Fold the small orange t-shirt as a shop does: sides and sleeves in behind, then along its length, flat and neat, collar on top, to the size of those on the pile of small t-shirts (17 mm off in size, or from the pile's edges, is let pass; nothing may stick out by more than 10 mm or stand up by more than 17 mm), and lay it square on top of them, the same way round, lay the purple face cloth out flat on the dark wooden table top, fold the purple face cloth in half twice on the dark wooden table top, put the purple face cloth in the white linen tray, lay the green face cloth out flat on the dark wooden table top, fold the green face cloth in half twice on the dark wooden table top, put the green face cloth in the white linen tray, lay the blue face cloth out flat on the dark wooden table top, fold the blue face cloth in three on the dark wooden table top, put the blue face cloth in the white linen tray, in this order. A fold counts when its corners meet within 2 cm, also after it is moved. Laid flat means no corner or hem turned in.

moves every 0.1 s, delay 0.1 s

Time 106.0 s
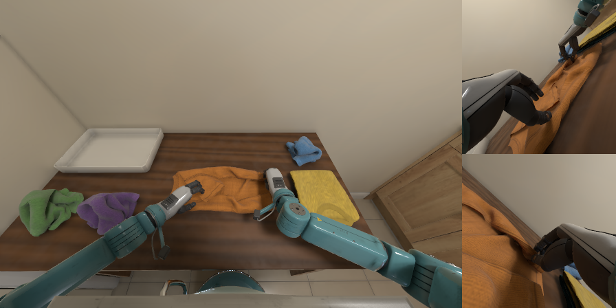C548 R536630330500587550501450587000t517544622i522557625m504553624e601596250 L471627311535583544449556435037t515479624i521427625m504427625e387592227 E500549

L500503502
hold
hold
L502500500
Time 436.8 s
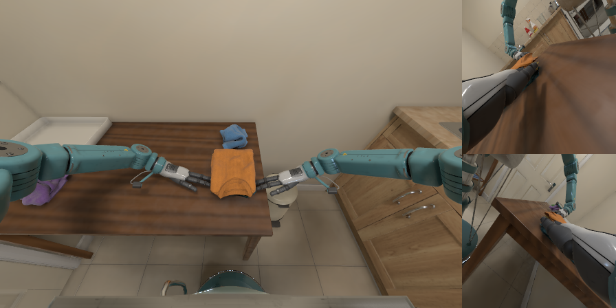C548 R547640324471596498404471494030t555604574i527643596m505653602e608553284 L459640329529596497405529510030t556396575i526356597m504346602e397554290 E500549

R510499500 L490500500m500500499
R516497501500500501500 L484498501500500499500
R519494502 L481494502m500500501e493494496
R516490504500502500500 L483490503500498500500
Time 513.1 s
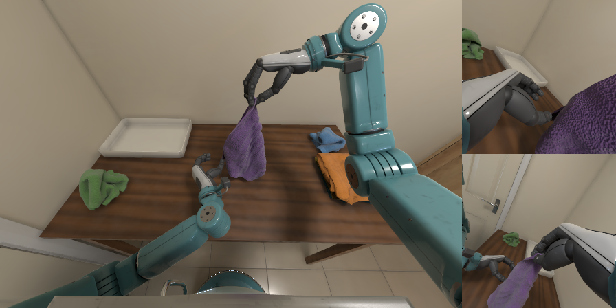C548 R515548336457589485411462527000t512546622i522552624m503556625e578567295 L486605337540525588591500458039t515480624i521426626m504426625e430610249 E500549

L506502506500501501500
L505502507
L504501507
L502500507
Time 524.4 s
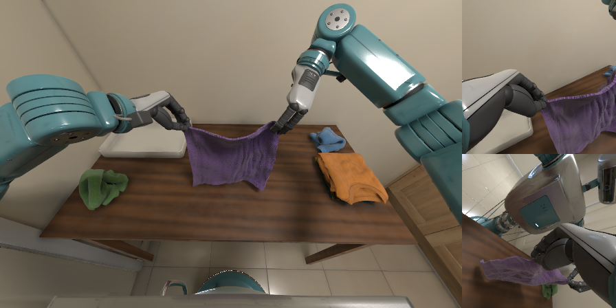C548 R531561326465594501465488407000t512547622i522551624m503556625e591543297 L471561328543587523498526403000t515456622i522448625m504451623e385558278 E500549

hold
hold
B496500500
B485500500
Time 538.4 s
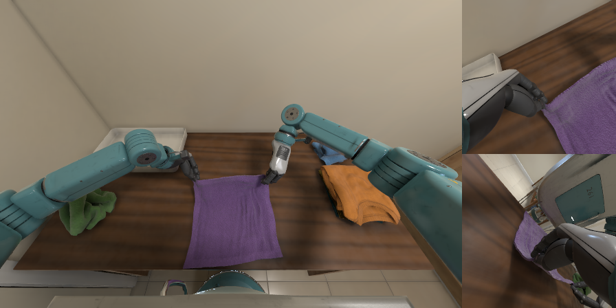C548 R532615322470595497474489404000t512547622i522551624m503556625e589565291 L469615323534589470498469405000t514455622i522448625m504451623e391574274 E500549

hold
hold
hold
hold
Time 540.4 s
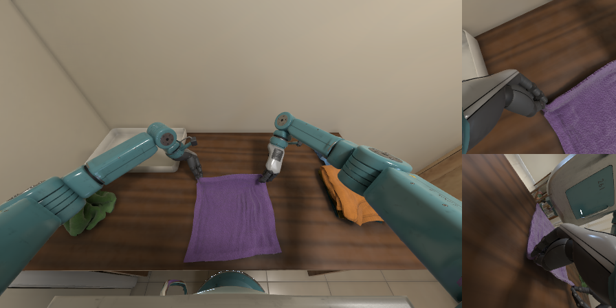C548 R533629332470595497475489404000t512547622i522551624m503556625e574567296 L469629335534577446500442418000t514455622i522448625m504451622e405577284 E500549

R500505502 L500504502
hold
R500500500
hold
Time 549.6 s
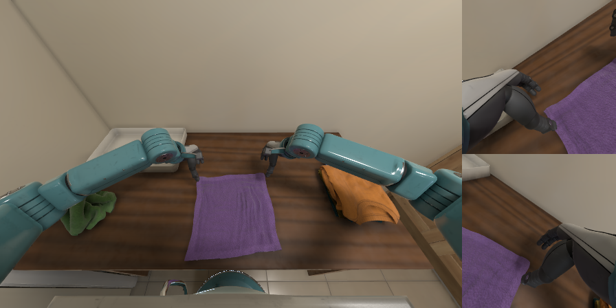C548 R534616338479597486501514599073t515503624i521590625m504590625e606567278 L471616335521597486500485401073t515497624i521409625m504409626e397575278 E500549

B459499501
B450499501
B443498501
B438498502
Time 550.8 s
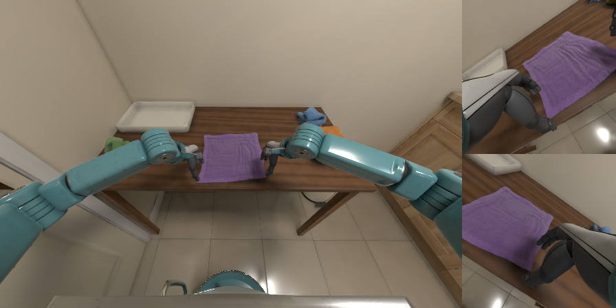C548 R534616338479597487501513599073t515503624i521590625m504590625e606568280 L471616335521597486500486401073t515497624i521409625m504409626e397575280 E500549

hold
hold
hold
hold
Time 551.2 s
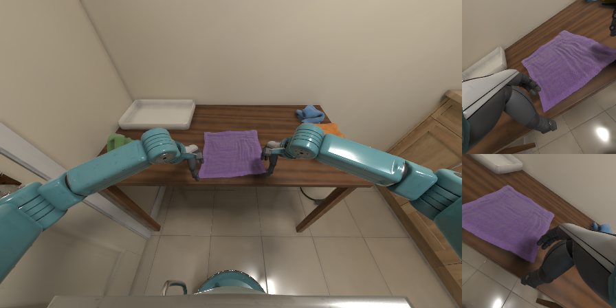C548 R534616338479597487501514599073t515503624i521590625m504590625e606567280 L471616335521597486500485401073t515497624i521409625m504409626e397575280 E500549

hold
hold
hold
R500504500 L500504500
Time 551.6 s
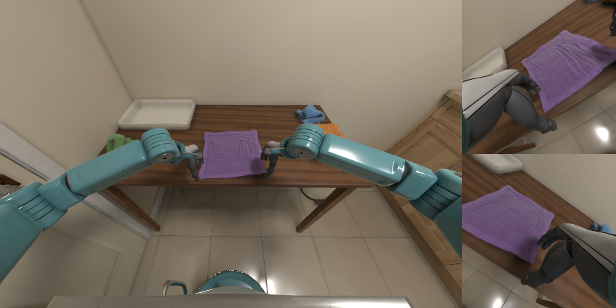C548 R534616338479597487501514599073t515503624i521590625m504590625e606567280 L471616335521597486500485401073t515497624i521409625m504409626e397575280 E500549

R500509501 L501509500
R499515502 L501515499
R499518503 L501518499500501500500
R499520502 L501520499
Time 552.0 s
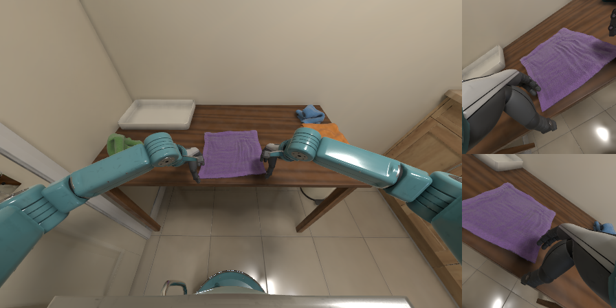C548 R534621339479597487501514599073t515503624i521590625m504590625e605570279 L471622334521597485500485401073t515497624i521409625m504409626e398577279 E500549

R499520502 L502519500
R499517502500501500500 L501516500501500500500
R499512502 L501512500
R500506501
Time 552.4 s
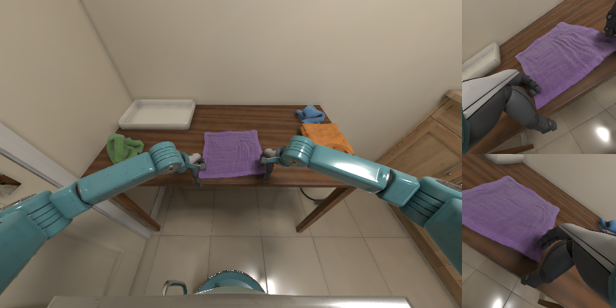C548 R534628340479597487501514599073t515503624i521590625m504590625e603572279 L471628335521597486499486401073t515497624i521409625m504409626e399580277 E500549

hold
R500500500 L500500500
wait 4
L500500501
hold
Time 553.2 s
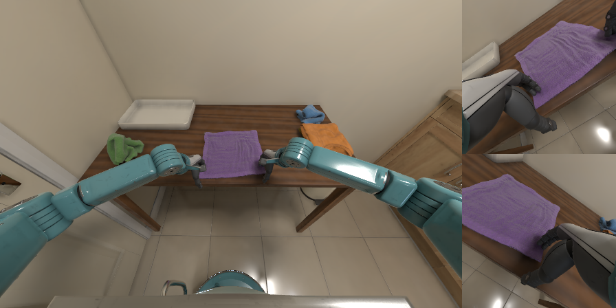C548 R534629340479597487502514599073t515503624i521590625m504590625e603573279 L471629335521597486499486401073t515497624i521409625m504409626e399580277 E500549

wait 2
R500501500 L500501500
R500503500 L500503500
R500505500 L500505500
R499505500 L500505500
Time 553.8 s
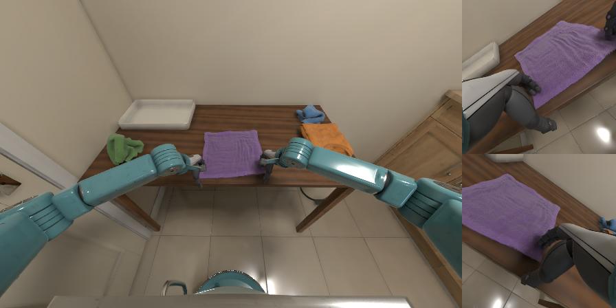C548 R534629340479597487502514599073t515503624i521590625m504590625e603573279 L471629335521597486499486401073t515497624i521409625m504409626e399580277 E500549

R499504500 L500503500
R500503499
hold
Rm500501501
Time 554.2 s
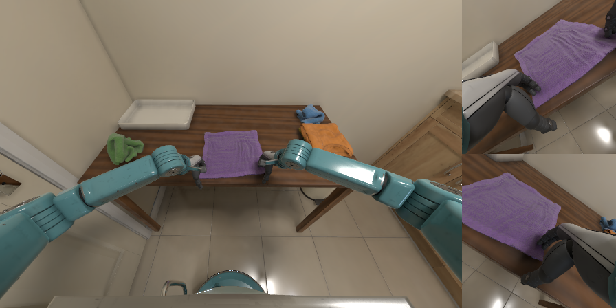C548 R533631340479597487501513599073t515503624i521590625m504590625e602574278 L471630335521597487499487401073t515497624i521409625m504410625e399581277 E500549

R500502500
L500502500m501499500
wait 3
R500502497m500502500 L501501498m500499500
R500502494 L501501496
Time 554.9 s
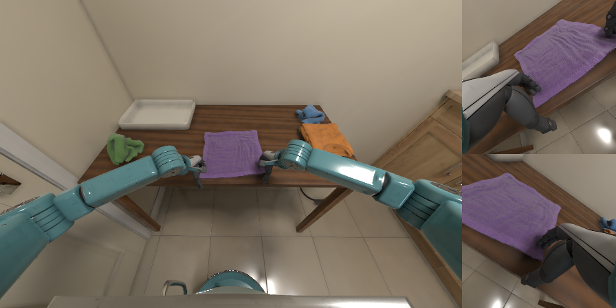C548 R533631340479597488502513599073t515503624i521590625m504591625e603574278 L472631335521597487499487401073t515497624i521409625m505409625e399581277 E500549

R500501489 L500501493
R500501485 L500501490
R501501482 L500501488
R501500481m499498501 L500500487m499501501
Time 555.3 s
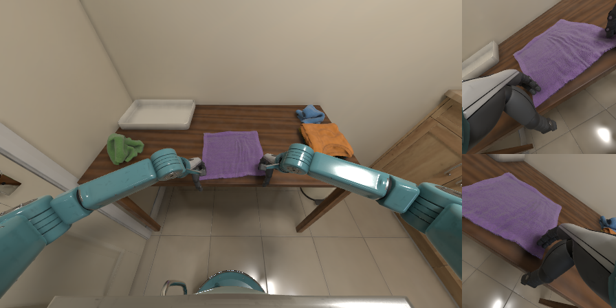C548 R533630335479597488502513599074t515503624i521590625m504593625e605575276 L472631331521597487499487401074t515497624i521409625m505408625e398582275 E500549

R501500481 L500500488
R500500482 L499500488
R500500482m500498500 L499501488m500502500
R500500482 L500500488
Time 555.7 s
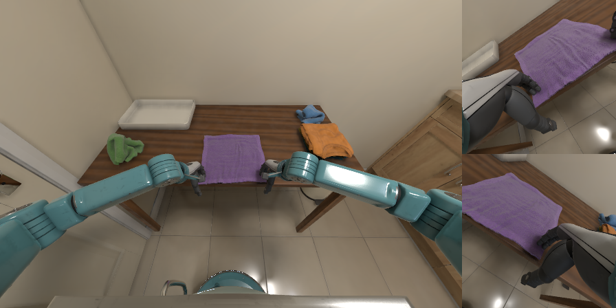C548 R533630327479597487502513599073t515503624i521590625m504591626e607575273 L471630326521597487499487401073t515497624i521409625m504408626e396582273 E500549

R500500484 L500500489
R500500487 L500500491
R500500492 L500501495
R500500497
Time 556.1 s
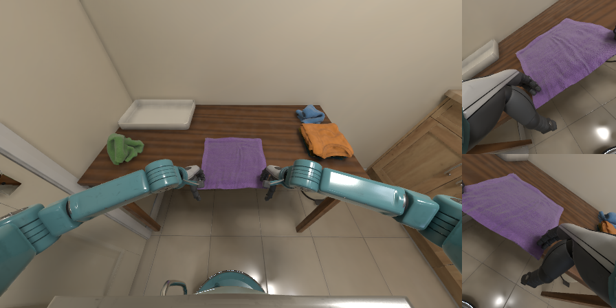C548 R533630321479597487502514599073t515503624i521590625m504591626e609576270 L471630322521597487499486401073t515497624i521409625m504409625e395582271 E500549

hold
R500500500m501499500
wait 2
Rm500500499
R501500500504500500500 L501501499503501500500
R503501500510499500500 L501500498509501500500
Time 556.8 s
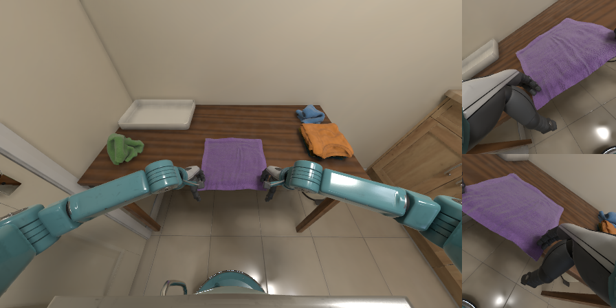C548 R533630321479597487502513599073t515503624i521590625m505590625e609576270 L471630322521597487499487401073t515497624i521409625m504410625e395583271 E500549

R503502498515499500500 L501501497514500500500
R502504497516500500500m500501501 L501503497517500500500m500499500
R501505498517500500500 L500505498517500500500
R500506498517500500500 L500506499517500500500
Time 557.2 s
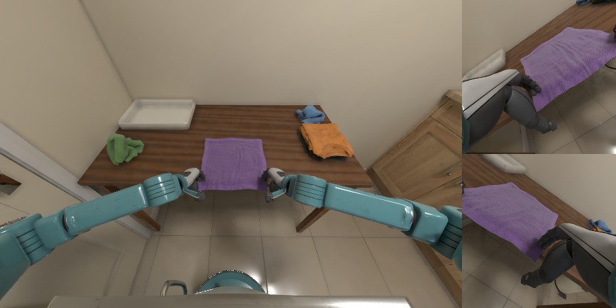C548 R534631321480598507501493600073t515503624i521590625m505591625e612580263 L472631322521598507498507400073t515497624i521409625m504410625e393586264 E500549

R500506498517500500500 L500506498517500500500
R500506499517500500500 L500506498517500500500
R500506500517500500500e498511485 L500506499517500500500
R499507500517500500500e497511486 L500507500517500500500
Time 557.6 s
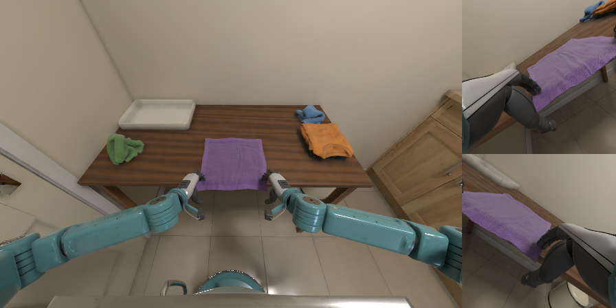C548 R534633322480593531501469595073t515503624i521590625m505591626e611585256 L471633322521593530499531405073t515497624i521409625m504409625e393591256 E500549

R500507501517500500500e496512486 L500507501517500500500
R500506501517500500500e495513486 L500506501517500500500e504509487
R500505502517500500500t500503500i500498500e494512487 L500505502517500500500t500497500i500502500m500501500
R500505503517500500500t500513500i500492500m500496499e492512489 L500505503517500500500t500489500i500508500m500504499
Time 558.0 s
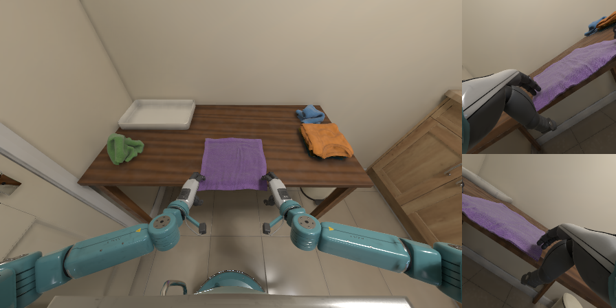C548 R534635323480585549501450586073t515503624i521590625m505591626e610588252 L472636323521585549499550413073t515497624i521409625m504409625e394594251 E500549

R500504503518500500500t500504500i500496500m500495500e491512492 L500505504517500500500t500496500i500504500m500504500
R500504504518500500500t500510500i500493500m500495500 L500504504517500500500t500489500i500508500m500505500
R500504504517500500500t500499500i500499500m500498500 L500503504518500500500t500501500i500501500m500502500
R500503505517500500500t500503500i500497500m500499500 L500503504518500500500t500496500i500503500m500502500
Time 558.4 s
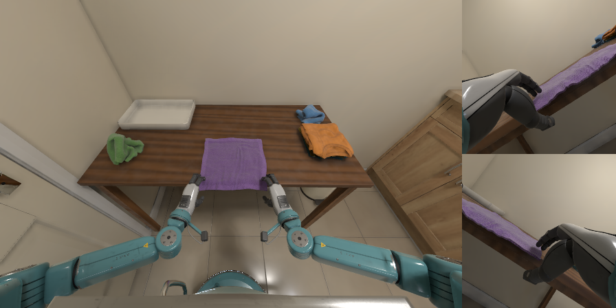C548 R534637325480570569500430571060t515511625i521584625m505587625e606593248 L472637325521571568499569428060t515489625i521416625m504414625e397597247 E500549

R500500507513500500500t500498500i500501500m500498500 L501501507513500500500t500503500i500499500m500502500
R499495513507500500500 L501496513506500500500
R500491514t500501500i500498500m500495500 L500491514502500500500t500499500i500502500m500504500
R500490507t500508499i500494499m500498499 L499490507t500491499i500506500m500502500
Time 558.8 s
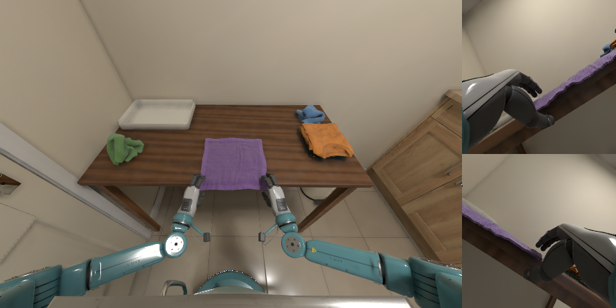C548 R534636328480556580500418557057t515511625i521583625m505585625e602596248 L472636329522557579499581442057t515489625i521417625m504416625e401600247 E500549

R500491500t500501500i500498500m500498500 L500490500t500499500i500502500
R500492497t500504500i500496500m500495500 L500491497t500496500i500504500m500505500
R500495497t500504500i500495500m500490500 L500494497t500496500i500505500
R500498497t500504500i500495500m500495500 L500498497t500496500m500505500
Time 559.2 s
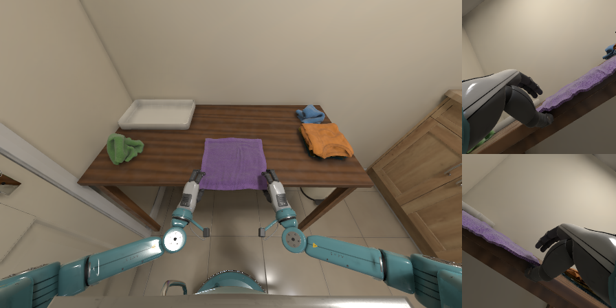C548 R534632329480556580500418557048t515516624i521578625m505579625e604595249 L472632330522557579499581442048t515484624i521422625m504421625e400599248 E500549

R500500497t500504500i500495500m499495500 L500501498t500496500i500505500m500505500
R500501497t500503500i500496500m499496500 L500502498t500496500i500505500m500505500
R500502497t500508500i500495500m500495500 L500502497t500491500i500505500m500509500
R500503498t500506500i500496500m500495500 L500502497t500496500i500505500m500505500
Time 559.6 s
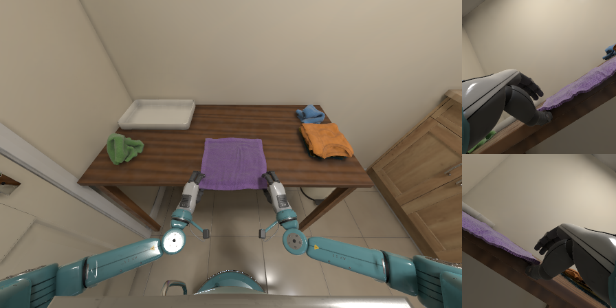C548 R534632328480556580500418557036t515521624i521572625m504572625e604595248 L472632329522557579499582442036t515479624i521429625m504427625e400599247 E500549

R500503498t500508500i500491500m500491500 L500502497t500493500i500505500m500508500
R500503497t500504500i500496500m500495500 L500503498t500496500i500505500m500505500
R500502497t500508500i500492500m500495500 L500503498t500491500i500509500m500509500
R500502498t500504500i500495500m500495500 L500503497t500496500i500505500m500505500
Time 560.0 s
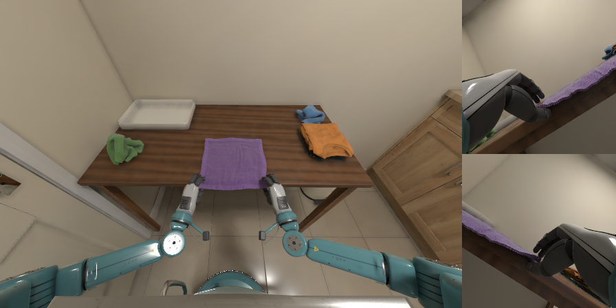C548 R534633327480556580500418557021t516529624i521565625m504564625e604595247 L472633328522557580499582442021t515471625i521435625m504436625e400599247 E500549

R500502498t500504500i500495500 Lt500496500i500505500m500505500
R500502498t499504500i500495500m500495500 L500502498t500495500i500505500m500505500
Rt499505500i500495500m500495500 Li500505500m500505500
R500501500t500505500i500495500m500495500 Lt500495500i500506500m500505500
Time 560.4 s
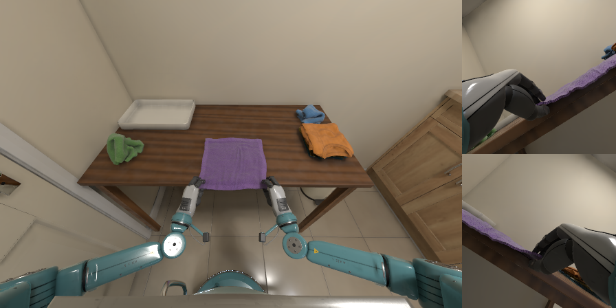C548 R534634326480556580500418557010t515533625i521559625m504559625e604596247 L472634327522557580499582442010t515466625i521441626m504442625e400600246 E500549

Rt500505500i500494500m500495500 Lt500495500i500506500m500506500
Rt500505500i500494500m500495500 Lt500494500i500507500m500506500
Rt500506500i500493499m500494500 Lt500493499i500508498m500506499
Rt500509499i500493498m500493499 Lt500491498m500504498
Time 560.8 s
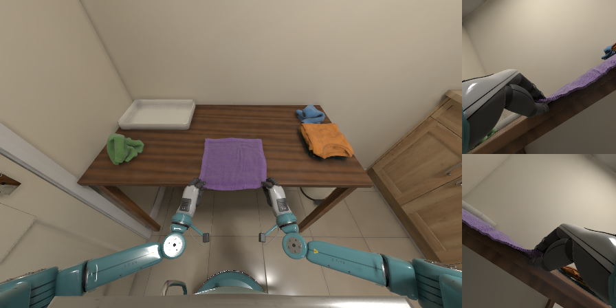C548 R534634327480556580500418557002t515537626i521554627m504554626e603596247 L472634327522556580499582442002t515464626i521446627m504447627e400600246 E500549

Rt501511497i499492497m501496498 Lt502476491i499516493m500509495
Rt502526489i498482492m501490494 Lt504462483i497524489m501513493
Rt504539480i496473486m501485491 Lt505456476i496528485m501515492
Rt506542477i498470484m501484491 Lt504456476
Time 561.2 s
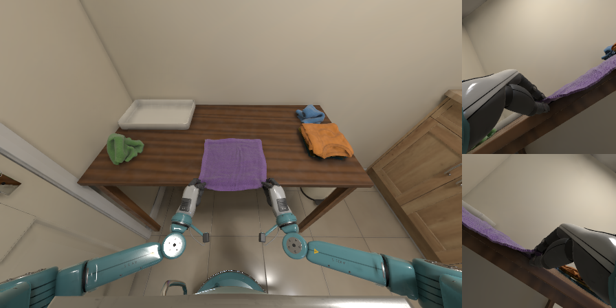C548 R534634326480556580500418557000t513539625i518553626m504553627e603596247 L472634327522556580499582442000t517463626i523448626m505452625e400600246 E500549

hold
Li496530484
Ri496472485
hold
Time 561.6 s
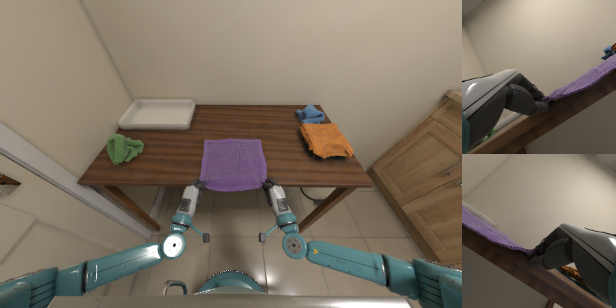C548 R534634326480556580500418557000t515539625i522550626m506552626e604596247 L472634327522557580499582442000t516462626i522447627m506452625e400600246 E500549

hold
hold
hold
hold
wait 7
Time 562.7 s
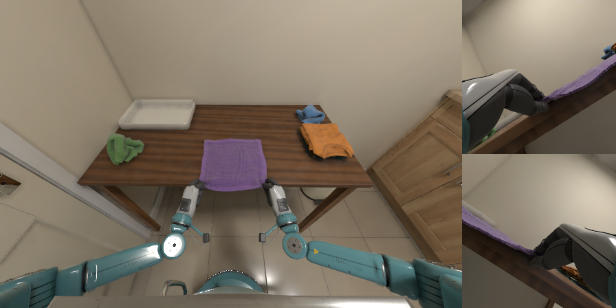C548 R534634326480556580500418557000t512539625i522549625m506553627e604596247 L472634327522557580499582442000t516462626i522447627m506452625e400600246 E500549

hold
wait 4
R500496501497500500500 L499496502497500500500
R501490502494500500500 L499490503494500500500
R501483505490500500500 L498483505491500500500
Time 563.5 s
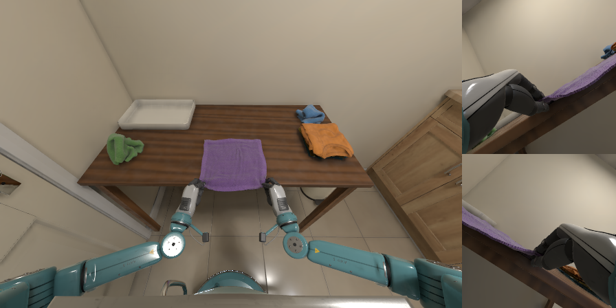C548 R534632327480559578500420561000t511538625i522548625m506554627e605595247 L471632327522560577499579439000t516462626i522447626m506452625e398599246 E500549

R501479506488500500500e513485508 L499479506489500500500e489489508
R501478507487500501500 L499479508487500500500e490488512
R501479509487500500500 L500479509487500500500e492489515
R500481510486500500500 L500481510487500500500
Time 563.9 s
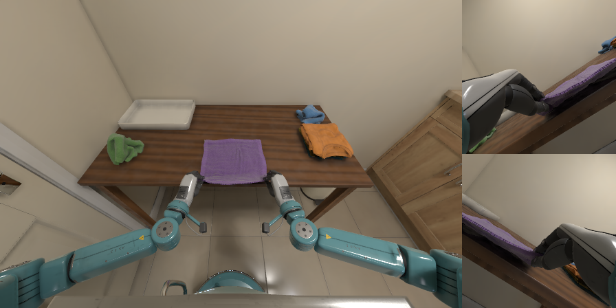C548 R535624329480572566501433574000t511538625i522548625m506553627e610589251 L471624330521572566499567426000t516462626i522447626m506452625e394594251 E500549

R499482510486500500500 L500482510486500500500
R500484511486500500500 L500484511486500500500
R500486511486500500500 L500487511486500500500
R500488511486500500500 L500489512486500500500t504457477
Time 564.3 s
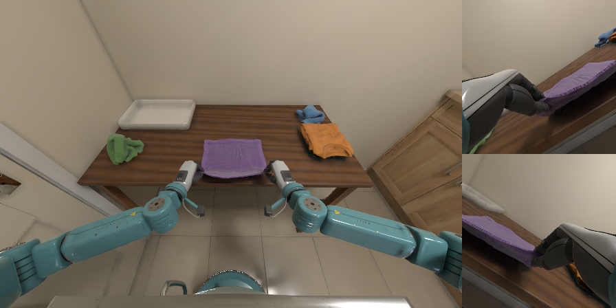C548 R535618333480584551501449586000t511538625i522548625m506553627e611583258 L471618334521584550499552415000t516462626i522447626m506452625e393590259 E500549

R500490511486500500500 L500490511486500500500
R500492512486500500500 L500491511486500500500
R500492512486500500500 L500492512486500500500
R500493512486500500500e497484520 L500493512486500500500e503485522
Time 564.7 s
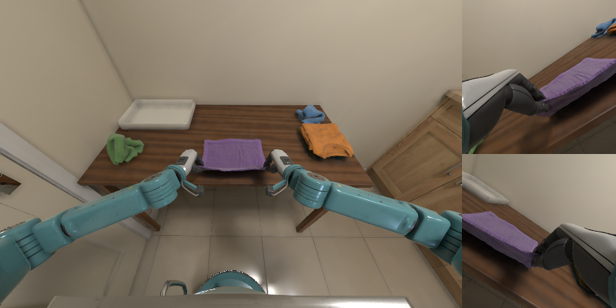C548 R535614337480592533501466594000t511538625i522548625m506553626e611578266 L471615338521592533499534406000t516462626i522447626m506452625e394585267 E500549

R500494512487500500500e497484519 L500494512487500499500e504485521
R500496510489500500500 L500496510489500499500
R500498507492500500500 L500498507492500500500
L500498503496500500500
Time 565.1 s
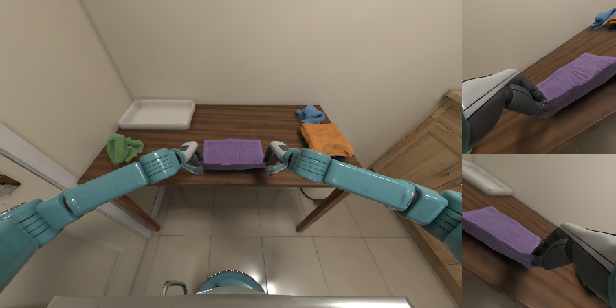C548 R535613341480596518501482598000t511538625i522548625m506553626e609573272 L471613342521596518499519402000t516463626i522447626m506452625e396580274 E500549

R500499501498500501500 L500499501498500500500
R500500500
R501500500500500500500
hold
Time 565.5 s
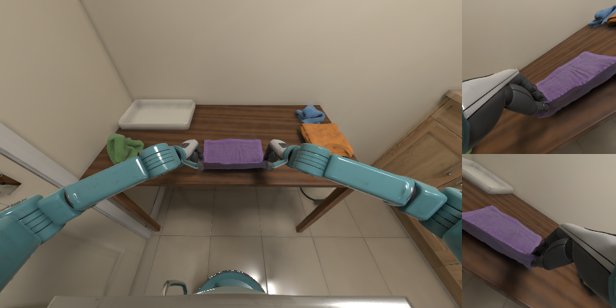C548 R535612341479596517501483599000t511538625i522548625m506553626e609573273 L471613342521596516499517401000t516463626i522447626m506452625e396580275 E500549

hold
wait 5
B502500500
B511500500
B525500500
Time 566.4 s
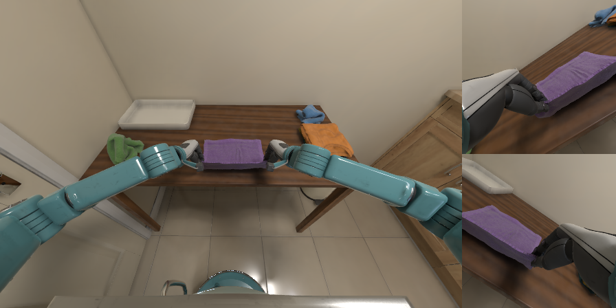C548 R535612341479596517501483599000t511538625i522548625m506553626e609573274 L471613342521596517499517402000t516463626i522447626m506452625e396580276 E500549

B540500500
B551500500
B554500501
B549500501
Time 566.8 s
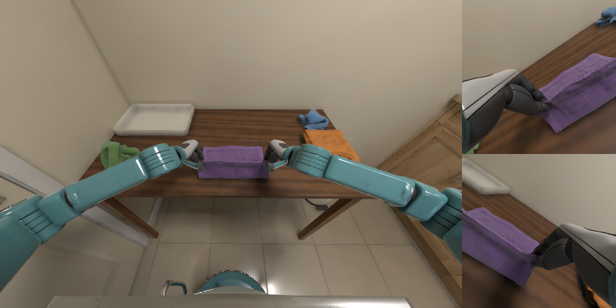C548 R535613341479596517501483599000t511538625i522548625m506553626e609573276 L471613342521596517499517401000t516463626i522447626m506452625e396580278 E500549

B539500500
B525500500
hold
hold
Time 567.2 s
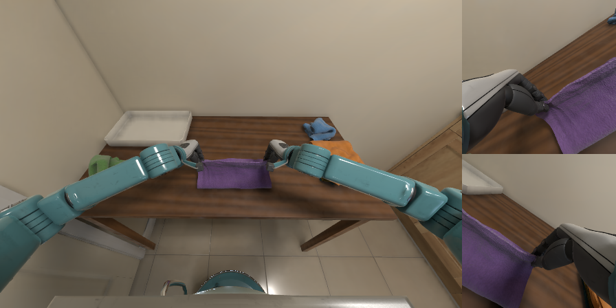C548 R535613341479596517501483599000t511538625i522548625m506553626e609573272 L471613342521596516499517401000t516463626i522447626m506452625e396580274 E500549

hold
hold
hold
hold
